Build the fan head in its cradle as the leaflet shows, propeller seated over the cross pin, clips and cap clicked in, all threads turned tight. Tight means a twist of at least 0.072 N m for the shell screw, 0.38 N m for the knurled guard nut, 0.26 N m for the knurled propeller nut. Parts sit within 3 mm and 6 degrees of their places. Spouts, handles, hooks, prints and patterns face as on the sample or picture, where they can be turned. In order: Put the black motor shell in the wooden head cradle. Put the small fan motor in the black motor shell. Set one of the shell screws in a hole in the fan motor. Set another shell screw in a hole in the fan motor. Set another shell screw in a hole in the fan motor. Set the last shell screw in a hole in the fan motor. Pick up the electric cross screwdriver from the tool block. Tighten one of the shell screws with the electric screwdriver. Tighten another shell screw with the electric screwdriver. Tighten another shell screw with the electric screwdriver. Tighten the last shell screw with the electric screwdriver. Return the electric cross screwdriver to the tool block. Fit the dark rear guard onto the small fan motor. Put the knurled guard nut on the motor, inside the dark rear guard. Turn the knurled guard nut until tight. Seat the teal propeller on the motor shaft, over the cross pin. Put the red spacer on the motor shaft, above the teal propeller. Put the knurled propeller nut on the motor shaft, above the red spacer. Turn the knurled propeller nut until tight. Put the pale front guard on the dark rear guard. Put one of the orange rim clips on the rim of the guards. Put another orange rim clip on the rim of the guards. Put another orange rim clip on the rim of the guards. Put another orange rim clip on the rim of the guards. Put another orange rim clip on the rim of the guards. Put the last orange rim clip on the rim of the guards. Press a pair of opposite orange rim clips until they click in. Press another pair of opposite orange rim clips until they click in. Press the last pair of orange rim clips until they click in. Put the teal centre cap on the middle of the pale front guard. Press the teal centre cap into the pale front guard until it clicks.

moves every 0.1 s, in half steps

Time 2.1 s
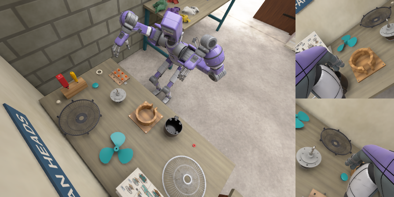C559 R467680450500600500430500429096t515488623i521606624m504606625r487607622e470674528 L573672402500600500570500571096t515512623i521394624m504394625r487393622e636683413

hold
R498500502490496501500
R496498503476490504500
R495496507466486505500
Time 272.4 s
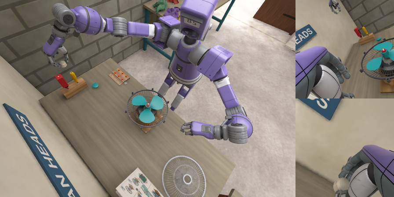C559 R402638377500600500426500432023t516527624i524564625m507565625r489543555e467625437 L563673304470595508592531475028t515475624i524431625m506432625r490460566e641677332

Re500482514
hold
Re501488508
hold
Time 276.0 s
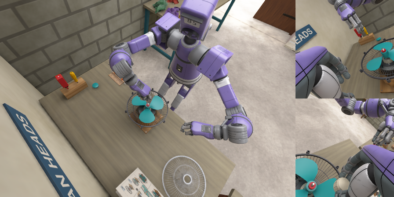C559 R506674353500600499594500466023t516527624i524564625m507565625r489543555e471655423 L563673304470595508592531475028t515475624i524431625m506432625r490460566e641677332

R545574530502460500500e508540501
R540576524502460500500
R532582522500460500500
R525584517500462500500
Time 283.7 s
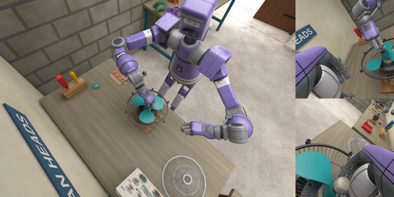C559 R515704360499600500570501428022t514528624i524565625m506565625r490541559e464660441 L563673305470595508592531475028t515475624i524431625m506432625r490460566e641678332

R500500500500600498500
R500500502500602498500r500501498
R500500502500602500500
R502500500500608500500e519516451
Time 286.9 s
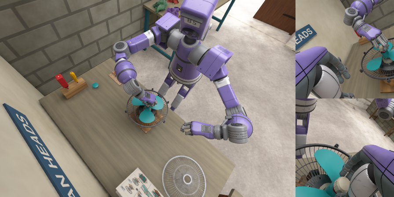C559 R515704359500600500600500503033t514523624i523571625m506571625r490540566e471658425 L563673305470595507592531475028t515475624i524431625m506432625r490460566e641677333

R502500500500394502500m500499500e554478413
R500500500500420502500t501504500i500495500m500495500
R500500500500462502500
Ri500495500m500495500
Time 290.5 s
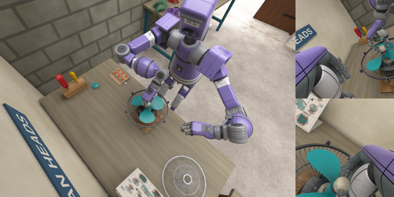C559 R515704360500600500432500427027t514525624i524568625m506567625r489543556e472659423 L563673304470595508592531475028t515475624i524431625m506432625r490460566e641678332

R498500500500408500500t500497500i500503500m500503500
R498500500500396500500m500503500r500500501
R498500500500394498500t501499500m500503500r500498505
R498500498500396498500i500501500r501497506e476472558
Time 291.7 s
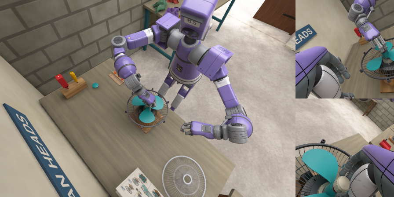C559 R515704359500600500596500471034t515523624i524571625m506571625r490540566e467654432 L563673305470595508592531475028t515475624i524431625m506432625r490460566e641677333

R502500500500396500500e544502415
R502500500500394500500
R502500500500398502500t500501500i500498500m500498500e554480415
R500500500500428502500t500504500i500494500m500495500
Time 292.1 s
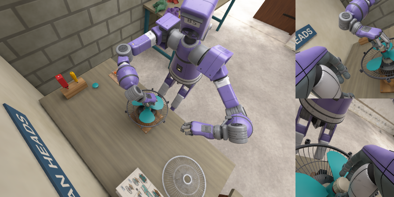C559 R516704359501600499591499542033t515523624i524571625m506571625r490540566e476654416 L563673304470595508592530475028t515475624i524431625m506432625r490460566e641677333

Rm500495500
R498500500t500504501i500494500m500495500
R498500500500500502500t500503501i499499500m500495500
Rt501499500m500495500
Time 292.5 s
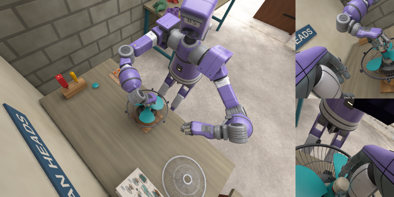C559 R515704359500600500584500554025t514526625i524566626m506565626r490540566e479653412 L563673305470595507592531475028t515475624i524431625m506432625r490460566e641677333

R500502500t501504499i499496499m500498499
R498502500500532500500t501511497i499492498m500496498r500500499
R498502500500572500500t501516496i499490498m500494497r500500497e460502555
R496502501500598500500t502516495
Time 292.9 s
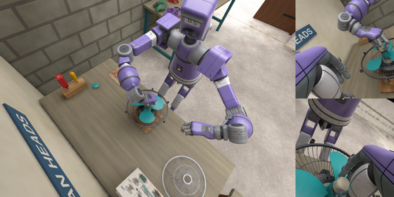C559 R515704359500600500591500542023t514527624i524565626m506564625r490540565e475653417 L563673304470595508592531475028t515475624i524431625m506432625r490460566e641677333

R498500500500606500500t503517495i499490497m500492497r500500497
R498502500500608498500t503518495i498489497r500500497e452492588
R498502500498606498500m499491496
R498500502498600498500r500500497
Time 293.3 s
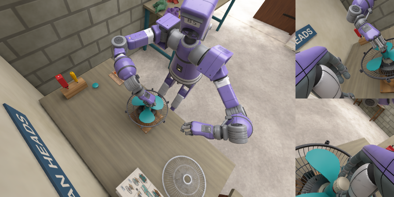C559 R515704359499600500596501471022t514528624i524565626m507564625r490540561e466651433 L563673304470595508592531475028t515475624i524431625m506432625r490460566e641678333

R498500502498594498500r500501497
R500500500500588498500e487460536
R500502500500586500500e491474524
R500502502500586500500m500492497r500501498
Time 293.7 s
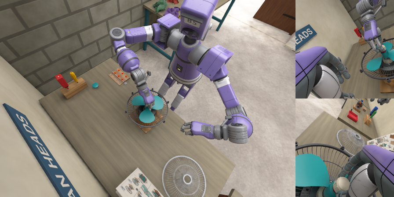C559 R515704359500600501553501415022t514528624i524565626m506564625r490541558e463645441 L563673304470595508592531475028t515475624i524431625m506432625r490460566e641677333

R500502502500590500500
R500500502498598500500
R500500500498602500500r500501499
R502502500500604500500
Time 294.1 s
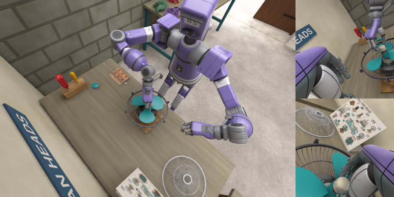C559 R515704360500600500490500401022t514528624i524565626m506564625r490542556e464648438 L563673304470595508592531475028t515475624i524431625m506432625r490460566e641677332

R502500500500606500500e536520416
R502500500500602500500
R502500500500574502500
hold
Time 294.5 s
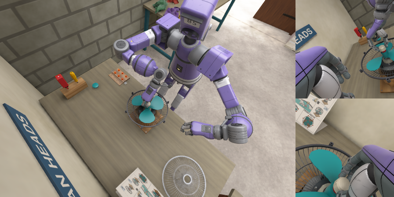C559 R515704359500600499431500428022t513528624i524565626m506564625r490543555e471653423 L563673304470595508592531475028t515475624i524431625m506432625r490460566e641677332

R500500502500508502500
hold
hold
R500500500502500500500
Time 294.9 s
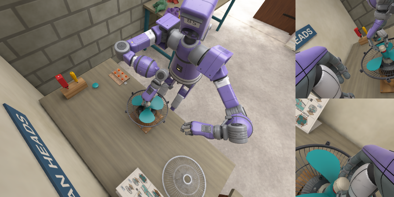C559 R515704360500600499428499430022t513528624i524565626m506564625r490543555e472653422 L563673304470595508592531475028t515475624i524431625m506432625r490460566e641677332

R500500500
Rt503511497i499493498m500495498
Rt500502500i500499500m500499500
Rt500499500i500501500m500501500
Rt500499500i500502500m500502500
R500502500500486500500t500498500i500502500m500502500
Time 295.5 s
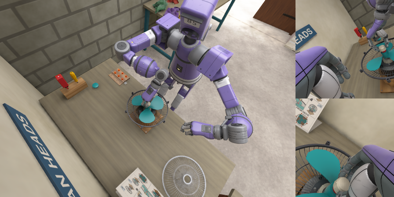C559 R515704360500600500428500430025t513526624i524566626m506565625r490543555e472653422 L563673304470595508592531475028t515475624i524431625m506432625r490460566e641677332

R500502500500448500500t500498500i500502500m500502500e474484544
R500500500500412500500t501495500i500506500m500505500r500499503
R498498500500396500500t501497500i500504499m500505500r500498506
R498500500500396500500t501499500r500497507e469478577
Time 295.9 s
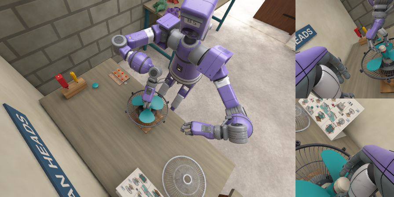C559 R515705360499600500471500404034t514522624i524571626m506570625r490542558e466650433 L563673305470595508592531475028t515475624i524431625m506432625r490460566e641677333

R498500498500396498500t501500500r500499506
R500500498500400498500m501500500r500500505e488466538
R498500498500408498500t501500500
R498496498500416498500
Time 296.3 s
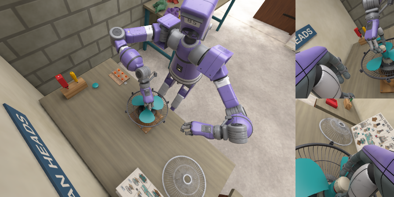C559 R515705360499600501539501408035t515522624i524572625m506571625r490540565e463644442 L563673305470595508592531475028t515475624i524431625m506432625r490460566e641677333

R499498496500416498500
R500500498500416500500e509552476
R500500498500412500500
R500500500500404500500
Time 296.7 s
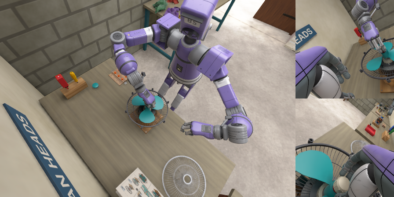C559 R515705359499600501584501446034t515522624i524572625m507571625r490541566e464651437 L563673305470595508592531475028t515475624i524431625m506432625r490460566e641677333

R502498500500398500500
R504500499500394500500
R502502498500396500500e548502414
R502502500500394500500
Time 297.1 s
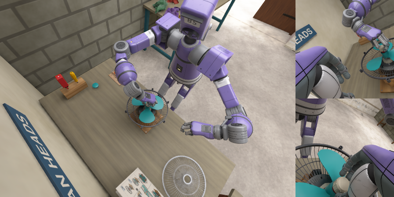C559 R515704359500600500600500506034t515522624i524572625m507571625r490541566e472655422 L563673304470595507592531475028t515475624i524431625m506432625r490460566e641677333

R500500500500408502500t500504500i500497500m500496500e550480426
R500498500500446502500t500505500i500496500m500495500
Ri500495500m500495500
R498502500500498502500t500504500i500495500m500495500
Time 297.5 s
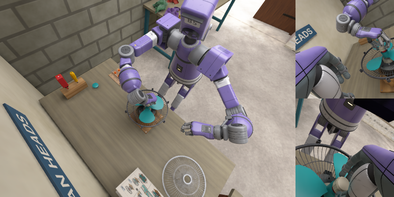C559 R515704359501600500584499554027t515526624i524568625m507567625r490541566e479652412 L563673304470595508592531475028t515475624i524431625m506432625r490460566e641677333

R500502500500498502500t500499500i500495500m500495500
Rt500501500i499499500m500499500
R498502500500512500500t501509498i499497499m499496498r500500499
R496502501500548500500t502518495i499495498m499494497r500500497
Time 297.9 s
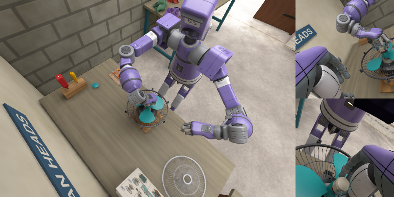C559 R516704359500600500585500553025t515526624i524566625m506565626r490541566e478652412 L563673304470595508592531475028t515475624i524431625m506432625r490460566e641677333

R498502500500584500500t502519494i499492497m499492496e451502566
R498502500500602500500r500500497
R498500502500606500500i499491498m500491497r500500497
R500500500498606500500e456486585
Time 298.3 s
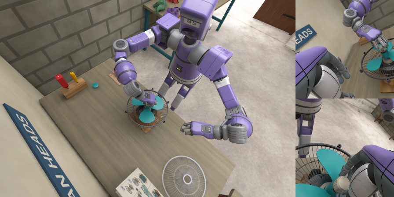C559 R515705359499600501600501491022t514528624i524566625m506564625r490541562e469653427 L563673305470595508592531475028t515475624i524431625m506432625r490460566e641678332

R500500500498604498500r500500497
R500500502498598498500
R500500502500592498500t503518495m500492497r500501497e483460547
R500500502500584498500
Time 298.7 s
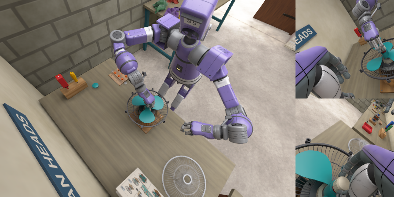C559 R515705359499600500571501430022t514528624i524565625m506564625r490541559e463647440 L563673305470595508592531475028t515475624i524431625m506432625r490460566e641678332

R500500502500582500500e495484519
R502502502500582500500r500501498
R502502502500590500500
R502500500500596500500
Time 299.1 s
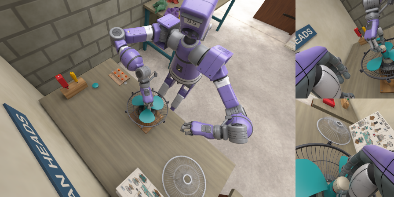C559 R515705360500600500521500402022t514528624i524565625m506564625r490542556e463645441 L563673305470595508592531475028t515475624i524431625m506432625r490460566e641677332

R502500500500602500500
R502500500500604500500e528520429
R502500500500606500500
R502500500500600502500e546516412
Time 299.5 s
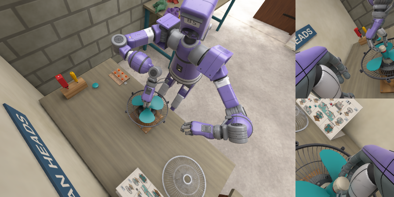C559 R515705360501600500452500413022t513528624i524565625m506564625r490542556e468650429 L563673305470595507592531475028t515475624i524431625m506432625r490460566e641677332

R502500500500566502500t505518495i498491497r500501500
R502500500500526502500
hold
hold
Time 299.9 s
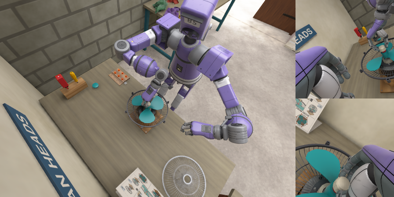C559 R515705360500600499428499430022t514528624i524565625m506564625r490543556e472651422 L563673304470595508592531475028t515475624i524431625m506432625r490460566e641677333

hold
R502500498t503513497i499493498m500494498
R502500498502502500500t501505499i500498499m500498499
Rt500499500i500501500m500501500
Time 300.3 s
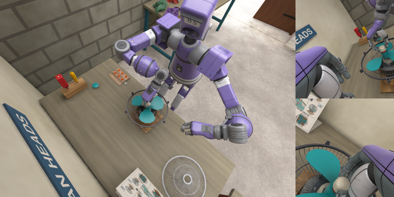C559 R515705360500600500428500430023t514527624i524566625m506564625r490543556e472651421 L563673305470595508592531475028t515475624i524431625m506432625r490460566e641677333

R502500500500494500500t500499500i500502500m500501500
R500502500500458500500t501499500i500502500m500502500
R500502500502420500500t501498500i500502500m500502500e462482568
R498500500500400500500t501496500i500503500m500504500
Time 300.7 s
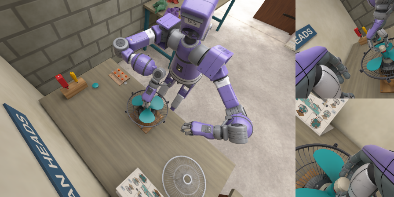C559 R515705359500600500450500414027t514525624i524568625m506567625r490543556e468650428 L563673304470595508592531475028t515475624i524431625m506432625r490460566e641677333

R498500500500396500500i500502500m500503500
R498500500500396500500t500498500m500503500r500499502e475478564
R498500500500398500500i500501500r500498506e484462543
R498500498500408498500r500497507
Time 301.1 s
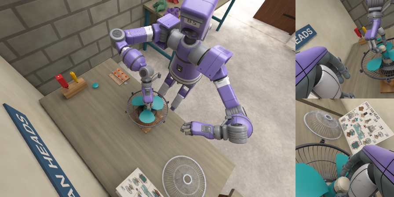C559 R515705360499600500511501401033t515522624i524570625m506570625r490543557e463645441 L563673305470595508592531475028t515475624i524431625m506432625r490460566e641678332

R497498496500416498500r500498506
R497498496500418498500r500499504
R500498498500418500500r500500503e506544483
R500500500500414500500
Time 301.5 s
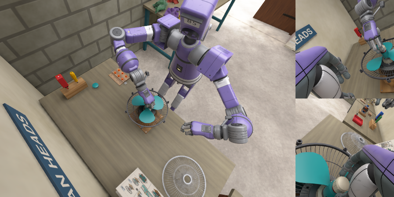C559 R515705359499600500570500429034t514522624i524571625m506571625r490540565e463646440 L563673305470595507592531475028t515475624i524431625m506432625r490460566e641677332

R502502502500404500500
R502500498500398500500
R502500498500396500500
R502500500500394500500
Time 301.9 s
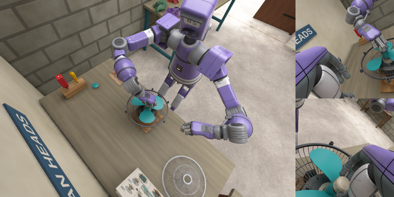C559 R515705359500600500598500481034t514522624i524571625m506571625r490540566e469654427 L563673305470595507592531475028t515475624i524431625m506432625r490460566e641677332

R502500500500396502500e552494413
R502500500500400502500t501502500i500499500m500498500e554480417
R500498500500434502500t501504500i500496500m500495500
Rt500504500m500495500
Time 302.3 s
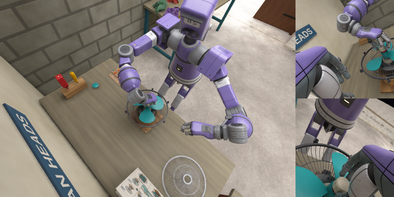C559 R516704359501600500585499552031t515524624i524570625m506569625r490540566e478652413 L563673304470595508592531475028t515475624i524431625m506432625r490460566e641677332

Rt500504500i500496500m500495500
R498502500500498502500t500504500i500496500m500495500
Rt500499500m500495500
R500502500500502502500t501502500i499500500m500498499
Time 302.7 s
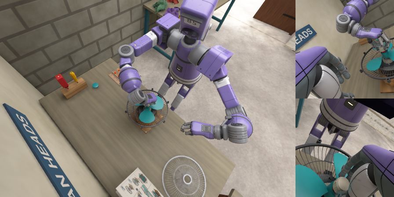C559 R516704359500600500584500555025t515526624i524566625m506564626r490540566e479652412 L563673305470595508592531475028t515475624i524431625m506432625r490460566e641677332

R498502500500536502500t501510498i499497499m500496498r500500499
R496502501500576500500t501518495i499494498m500494497r500500497e458502557
R496502501500600498500t502519495i499492498m500492497
R498500500500606500500t502518495i499491498m500491497r500500497
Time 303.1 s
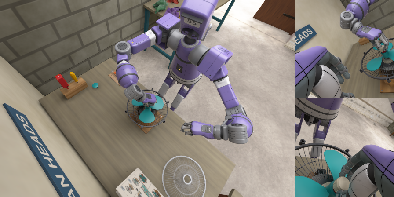C559 R515705359500600500599500514022t514528624i524566625m506565625r490540563e472652422 L563673304470595508592531475028t515475624i524431625m506432625r490460566e641677333

R500500500500604500500m499490496r500500497e456488583
R500502500498606500500
R498502502498598498500r500500497e472466567
R498500502498594498500
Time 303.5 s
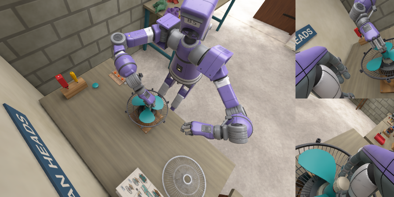C559 R515705359499600500584501445022t514528624i524565625m506564625r490540560e464648437 L563673305470595508592531475028t515475624i524431625m506432625r490460566e641677333

R500500500500588498500m500491497r500501497
R500502500500584500500e493480521
R500502502500580500500
R500502502500586500500t503518495r500501499
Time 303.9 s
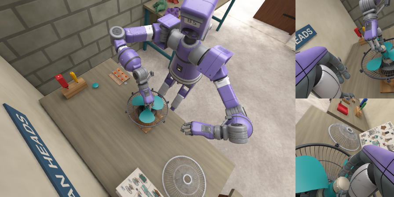C559 R515705359499600501539501408022t514528624i524565625m506564625r490541557e463643441 L563673305470595508592531475028t515475624i524431625m506432625r490460566e641678333

R500502500500592500500
R502502500498598500500
R502502500498602500500r500501499
R502500500500608500500e534518418
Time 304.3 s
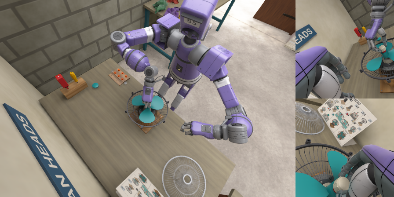C559 R515705360500600500473500404022t514528624i524565625m506564625r490542556e465648434 L563673305470595508592531475028t515475624i524431625m506432625r490460566e641677332

R502502500502604500500
R502500500500576502500
R502500500500538502500
hold
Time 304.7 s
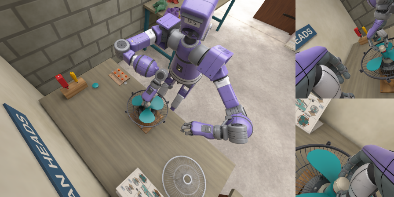C559 R515705359500600499429499430022t513528624i524565625m506564625r490543556e472651422 L563673304470595508592531475028t515475624i524431625m506432625r490460566e641677333

hold
Rt504516496m500491497
R500500498502502500500t502507498i499497499m500496498
Rt500499500i500501500m500501500
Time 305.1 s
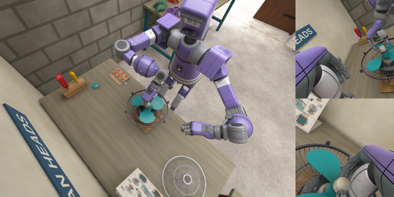C559 R515705359500600500428500431022t514528624i524565625m506564625r490543556e472651421 L563673305470595508592531475028t515475624i524431625m506432625r490460566e641677333

R502502500500492500500
R500502500500458500500t500499500i500502500m500502500e479486534
R500502500500420500500t500499500i500502500m500502500
R498500500500398500500t500496500i500504500m500504500
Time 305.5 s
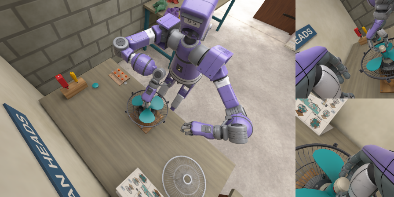C559 R515705359500600500449500414026t514525624i524567625m506566625r490543556e468649427 L563673304470595508592531475028t515475624i524431625m506432625r490460566e641678332

R498500500500392500500t501495500i500504500m500507500r500498504e466480582
R498500500500394500500t501497500r500499505
R500500500500398500500m500502500r500499505e486462543
R500500498500406498500t501501500r500499506
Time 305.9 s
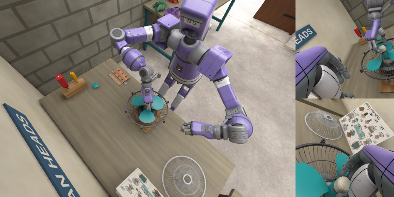C559 R515705360499600500512501401035t514521624i524571625m506572625r490542560e463644440 L563673305470595508592531475028t515475624i524431625m506432625r490460566e641678332

R497498496500418498500i499500500r500499505
R497498496500422498500r500499504
R500498498500418500500e506544483
R502500500500416500500e510564472
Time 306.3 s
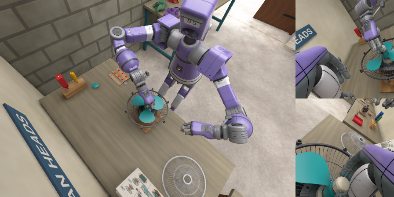C559 R515705359499600500571501429034t515522624i523571625m506572625r490540566e463645439 L563673305470595507592531475028t515475624i524431625m506432625r490460566e641677332

R500502500500410500500
R500502500500400500500
R502498498500394500500
R504500499500392500500e548506412
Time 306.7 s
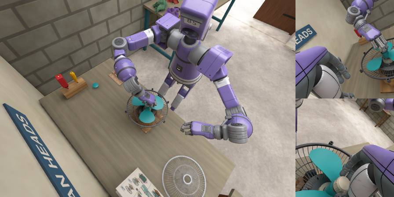C559 R515705359500600500599500489034t515522624i523571625m506572625r490540566e469654428 L563673305470595507592531475028t515475624i524431625m506432625r490460566e641677332

R502502500500394502500
R500500500500394502500m500499500e558482415
R500500500500426502500t500504500i500496500m500495500
R500498498500466502500
